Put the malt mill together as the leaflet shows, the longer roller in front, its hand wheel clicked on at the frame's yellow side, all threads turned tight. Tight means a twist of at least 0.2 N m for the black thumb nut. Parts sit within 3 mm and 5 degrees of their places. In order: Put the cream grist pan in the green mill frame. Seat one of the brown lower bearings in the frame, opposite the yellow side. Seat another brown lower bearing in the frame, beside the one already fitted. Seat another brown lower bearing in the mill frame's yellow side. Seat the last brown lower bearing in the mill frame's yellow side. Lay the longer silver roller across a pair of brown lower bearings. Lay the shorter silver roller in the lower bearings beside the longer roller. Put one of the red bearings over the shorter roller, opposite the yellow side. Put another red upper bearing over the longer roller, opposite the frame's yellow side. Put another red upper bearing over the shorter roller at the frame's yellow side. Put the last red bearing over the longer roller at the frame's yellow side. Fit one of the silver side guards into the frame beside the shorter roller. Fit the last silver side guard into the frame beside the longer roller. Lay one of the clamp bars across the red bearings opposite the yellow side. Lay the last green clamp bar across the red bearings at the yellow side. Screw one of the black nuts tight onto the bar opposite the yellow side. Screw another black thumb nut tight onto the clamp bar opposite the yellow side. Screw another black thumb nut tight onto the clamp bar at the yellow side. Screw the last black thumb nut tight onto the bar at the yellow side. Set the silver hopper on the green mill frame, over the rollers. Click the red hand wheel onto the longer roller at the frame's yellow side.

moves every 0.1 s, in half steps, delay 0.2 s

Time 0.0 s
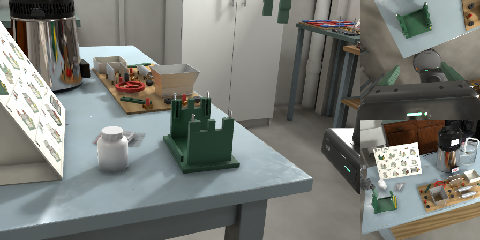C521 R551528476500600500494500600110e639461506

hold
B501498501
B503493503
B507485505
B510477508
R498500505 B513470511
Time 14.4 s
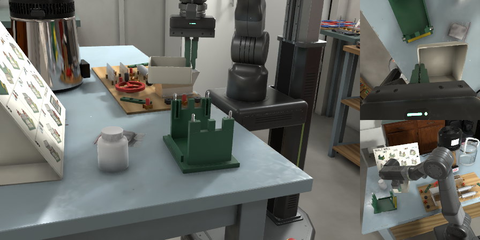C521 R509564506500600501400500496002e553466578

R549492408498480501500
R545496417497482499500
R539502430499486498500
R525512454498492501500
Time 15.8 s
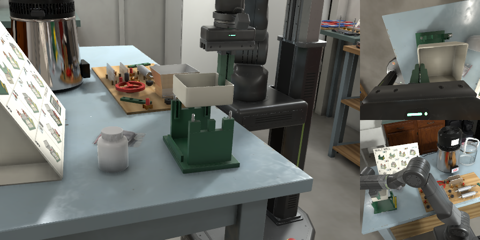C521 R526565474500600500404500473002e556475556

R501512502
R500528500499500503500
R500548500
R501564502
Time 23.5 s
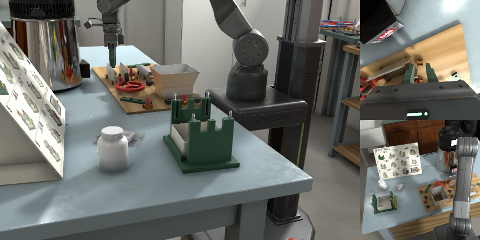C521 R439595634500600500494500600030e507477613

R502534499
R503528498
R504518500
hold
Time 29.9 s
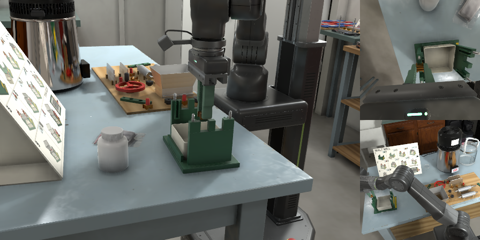C521 R514575452500600500473500596019e548492535

R502506503
R501506502
R498502501
R498500501
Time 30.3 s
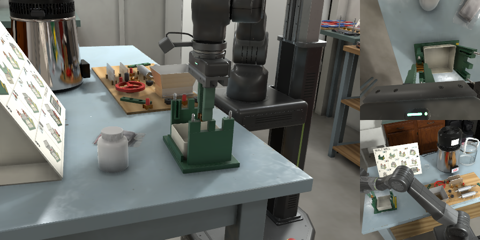C521 R514577452499600501472499596019e549492535

hold
R504498503
R503498505
R498498505
R497498502
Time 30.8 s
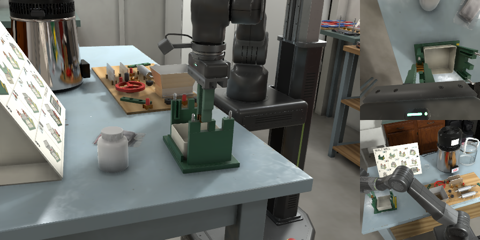C521 R514577452500600501473499596019e548492534

R500500500
R503500501
R502500503
R501500506
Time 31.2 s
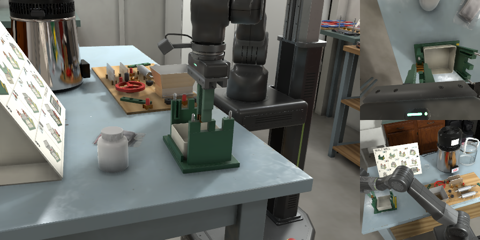C521 R514577452500600501473499596019e548492534

R500504504
R501508502
R501510502
R501508502
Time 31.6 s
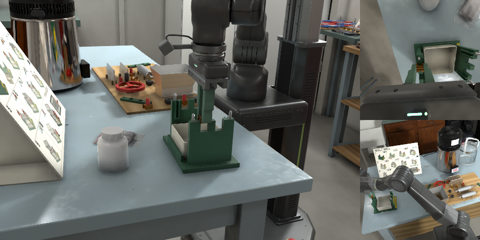C521 R514578452499600500473500596019e548492534

R501508502
R501508502
R501508502
R499508503
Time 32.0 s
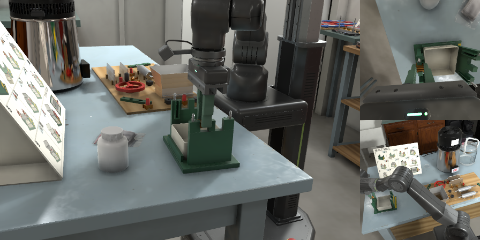C521 R514580452499600501473499596019e548493534

R499508503
R502506503
hold
hold
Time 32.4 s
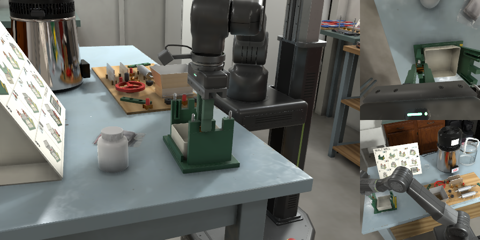C521 R514583452500600501472499596019e548494533

R501500502500500500510
R501500502500500500507
hold
hold
R499488503
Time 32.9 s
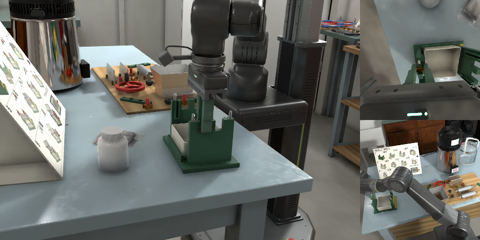C521 R514583452499600501473499596027e548494533

R499472503
R500450504
R499428510
R490434535500502500500
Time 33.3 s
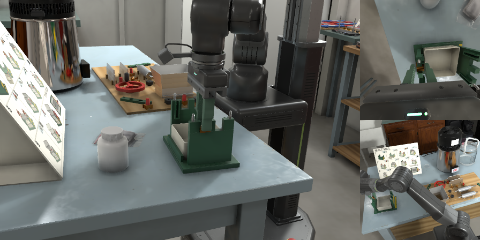C521 R514581452500600501473499596026e548493533

R478462575500504500500
R469488600500506500500
R466500606500506500500
R468506605500506500500
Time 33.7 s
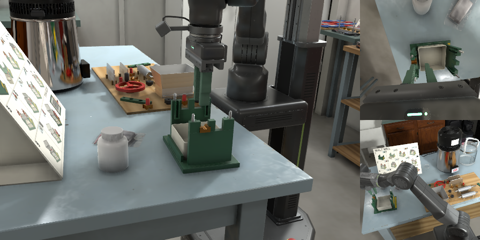C521 R512569460499600500474499597026e548486542

R468506605500506500500
R468506607500506500500
R466508606502506499500
R466508606502506499500
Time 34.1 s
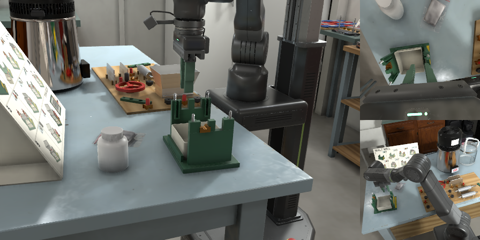C521 R504570483500600500478500598026e547476557

R468508605501506502500
R468506605501506502500
R468506605500508500500
R466508606500508500500
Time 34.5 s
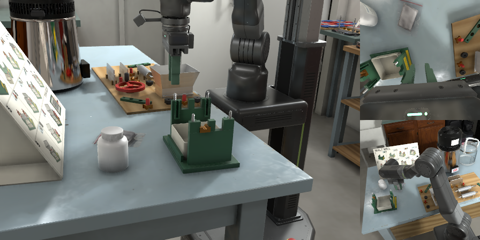C521 R497572505500600500483500599026e546469571

R466508606501508502500
R468508605503506501500
R468508605502506499500
R466508606500508500500
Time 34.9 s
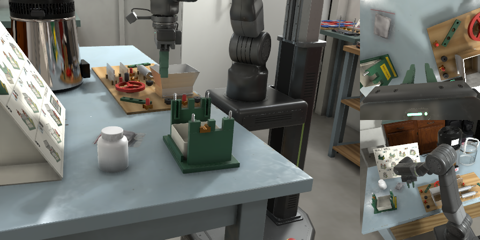C521 R489574528500600500489500599026e546466583

R466508606501508502500
R468508605501508502500
R467508604502508499500
R467508604502506499500
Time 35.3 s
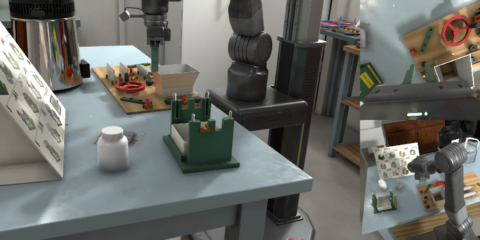C521 R482576551500600500494500600026e546464591

R465508605501506502500
R466508606501508502500
R468508605503506501500
R467508604503506501500
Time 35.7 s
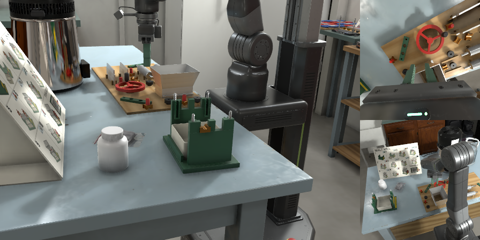C521 R475578574500600499499501600026e545463597

R464510603503506501500
R464516603502506499500
R466524602500506500500
R471538587501506502500
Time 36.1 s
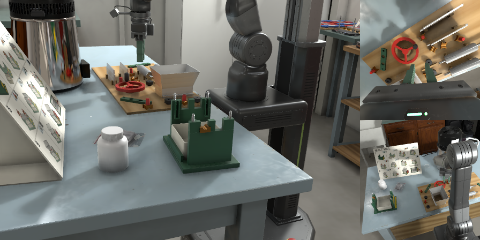C521 R468580597500600500504500600026e540464602

R478554567503504501500
R485556543503502501500
R490544519501502502500
R497526504501502502500
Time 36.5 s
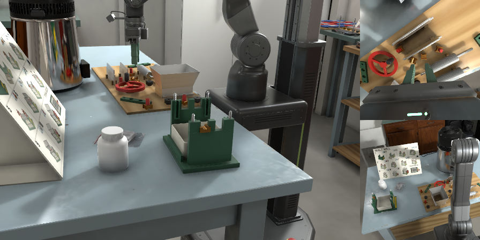C521 R462589615500600500508500600026e529467606

R502512499
R502502499
hold
hold
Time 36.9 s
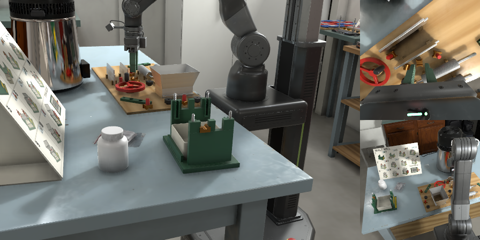C521 R460595618500600500509500600026e523469606

hold
hold
R502500499
R503500496
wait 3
R501514502
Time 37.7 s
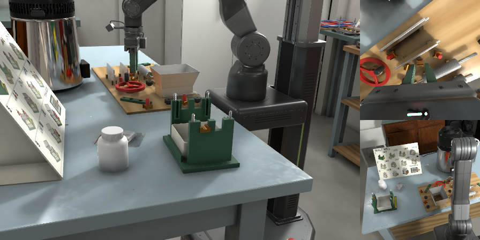C521 R461596618500600500509500600026e523469606

R501530502500502500500
R502534499
R502528499
R502516499
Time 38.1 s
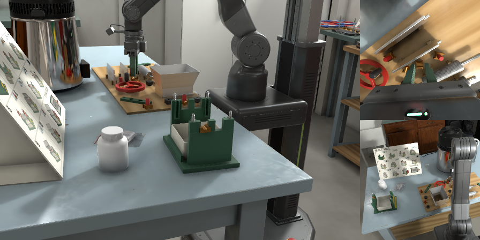C521 R461600618500600500510500599026e520470606

hold
hold
R502500499500500500474
hold
hold
